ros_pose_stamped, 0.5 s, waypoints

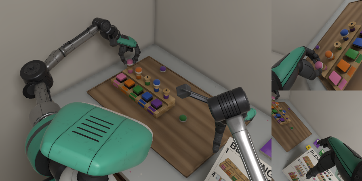R 418 -112 360, 0 -1 -100, 91 42 0, 96, tips 15 -12 123, 21 106 124, 4 106 125, -13 107 122, -28 104 102. L 553 542 114, 0 -1 -100, -97 26 0, 23, tips 15 -27 124, 24 -65 125, 6 -66 125, -10 -42 58, -22 -41 52. Base. Camera -60 -443 1009, 40 61 -68, 83 -56 -2
right_pose: {position: {x: 0.4180, y: -0.1122, z: 0.3602}, orientation: {x: 0.541, y: 0.841, z: -0.002, w: 0.003}}
right_gripper: {position: 0.0960}
right_thumb: {thumb_x: 0.0149, thumb_y: -0.0120, thumb_z: 0.1231}
right_index: {index_x: 0.0211, index_y: 0.1056, index_z: 0.1242}
right_middle: {middle_x: 0.0039, middle_y: 0.1063, middle_z: 0.1253}
right_ring: {ring_x: -0.0125, ring_y: 0.1067, ring_z: 0.1216}
right_little: {little_x: -0.0281, little_y: 0.1044, little_z: 0.1022}
left_pose: {position: {x: 0.5530, y: 0.5415, z: 0.1141}, orientation: {x: 0.608, y: -0.794, z: 0.005, w: 0.003}}
left_gripper: {position: 0.0233}
left_thumb: {thumb_x: 0.0147, thumb_y: -0.0271, thumb_z: 0.1242}
left_index: {index_x: 0.0241, index_y: -0.0651, index_z: 0.1254}
left_middle: {middle_x: 0.0061, middle_y: -0.0657, middle_z: 0.1248}
left_ring: {ring_x: -0.0097, ring_y: -0.0419, ring_z: 0.0577}
left_little: {little_x: -0.0215, little_y: -0.0407, little_z: 0.0524}
base: {forward: 0.0000, left: 0.0000, turn_left: 0.000}

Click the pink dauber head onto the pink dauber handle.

right_pose: {position: {x: 0.4184, y: -0.1122, z: 0.3595}, orientation: {x: 0.541, y: 0.841, z: -0.003, w: 0.002}}
left_pose: {position: {x: 0.5544, y: 0.5418, z: 0.1008}, orientation: {x: 0.611, y: -0.792, z: 0.001, w: -0.001}}
left_gripper: {position: 0.0088}
left_thumb: {thumb_x: 0.0157, thumb_y: -0.0400, thumb_z: 0.1212}
left_index: {index_x: 0.0232, index_y: -0.0589, index_z: 0.1238}
left_middle: {middle_x: 0.0061, middle_y: -0.0608, middle_z: 0.1229}
left_ring: {ring_x: -0.0107, ring_y: -0.0426, ring_z: 0.0563}
left_little: {little_x: -0.0212, little_y: -0.0406, little_z: 0.0523}
base: {forward: 0.0000, left: -0.0001, turn_left: 0.000}
